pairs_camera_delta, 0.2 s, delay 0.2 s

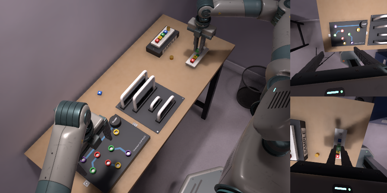R 273 -242 1328, 6 55 83, 80 48 -37, 18. L -160 188 843, 6 54 84, 52 -73 44, 128. Base. Camera 1065, -6 -54 -84

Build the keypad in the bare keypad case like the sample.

R: position x=+3 y=+5 z=+11 rotation rx=+0.3 ry=-0.3 rz=-0.5 grip=-17 | L: position x=+0 y=+0 z=+0 rotation rx=+0.1 ry=+0.0 rz=+0.0 | base forward=+0 left=+0 turn_left=+0.0
